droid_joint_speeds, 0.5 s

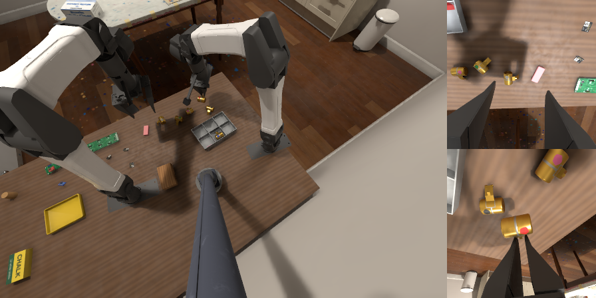R joints 33 21 91 62 107 67, 379 -101 71, 25 -18 -95, 57 82 0, 11. L joints 28 14 82 86 89 27, 301 145 153, -4 1 -100, 2 100 1, 75. Camera -108 -20 619, 34 -13 -93, -35 -94 0

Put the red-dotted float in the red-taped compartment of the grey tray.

[0.49, -0.34, 0.45, -0.27, -0.08, -0.58, 0.89, 0.00, 0.00, 0.00, 0.00, 0.00, 0.00, 0.00]
